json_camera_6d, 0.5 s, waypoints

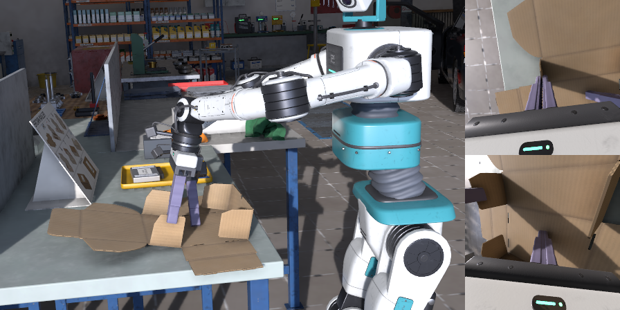R -97 175 1663, 13 95 -29, -14 31 94, 0. L -143 148 1503, -19 97 17, -19 -21 96, 3. Base. Camera 1355, -4 -97 -22
{"right": {"position": [-0.097, 0.175, 1.663], "rotation": [-0.982, 0.079, -0.172, -0.140, 0.308, 0.941], "gripper": 0.000}, "left": {"position": [-0.143, 0.148, 1.503], "rotation": [-0.962, -0.153, -0.228, -0.195, -0.209, 0.958], "gripper": 0.003}, "base": [0.000, 0.000, 0.000]}

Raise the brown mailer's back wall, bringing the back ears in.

{"right": {"position": [-0.098, 0.183, 1.665], "rotation": [-0.983, 0.077, -0.169, -0.138, 0.302, 0.943], "gripper": 0.000}, "left": {"position": [-0.090, 0.153, 1.517], "rotation": [-0.980, -0.029, -0.196, -0.186, -0.212, 0.959], "gripper": 0.005}, "base": [0.000, 0.000, 0.000]}
